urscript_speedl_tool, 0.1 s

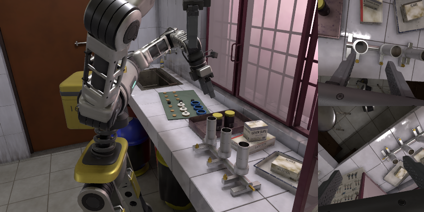R 81 110 689, 0 100 0, 6 0 100, 110. L 192 381 996, 35 94 -3, 25 -12 -96, 55. Base. Camera 1506, -1 40 92, 100 4 0

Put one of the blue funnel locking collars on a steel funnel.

speedl(in_tool([0.000, 0.000, 0.000, 0.00, 0.00, 0.00]), a=5) # right
rq_move(0) # right
speedl(in_tool([0.219, -0.147, 0.101, -0.50, -0.19, -0.08]), a=5) # left
rq_move(128) # left
set_base([0.000, 0.000, 0.00])
